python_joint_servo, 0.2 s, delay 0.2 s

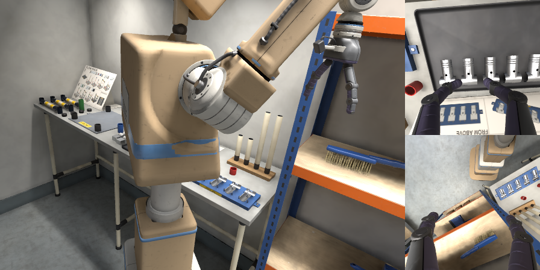R joints 149 12 -121 85 -85 57 60, 364 -187 532, 0 0 -100, 0 100 0, 126, tips 0 -74 146, 0 74 147. L joints 63 94 -109 104 -44 -8 38, 159 556 89, 0 0 -100, -53 85 0, 40, tips 0 29 146, 0 -28 146. Torso joints 689. Base. Camera -172 -676 670, 35 85 -39, 94 -34 10
right.servo_j([2.596, 0.205, -2.108, 1.491, -1.475, 1.003, 1.047])
right.gripper.move(0.126)
right.move_thumb(0.000, -0.074, 0.146)
right.move_index(0.000, 0.074, 0.147)
left.servo_j([1.095, 1.642, -1.906, 1.817, -0.771, -0.142, 0.668])
left.gripper.move(0.040)
left.move_thumb(0.000, 0.029, 0.146)
left.move_index(0.000, -0.028, 0.146)
torso.move(0.689)
base.move(0.000, 0.000, 0.000)

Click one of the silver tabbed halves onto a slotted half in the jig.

right.servo_j([2.594, 0.204, -2.106, 1.487, -1.481, 1.001, 1.043])
left.servo_j([1.160, 1.718, -2.031, 1.496, -0.710, 0.116, 0.382])
left.gripper.move(0.041)
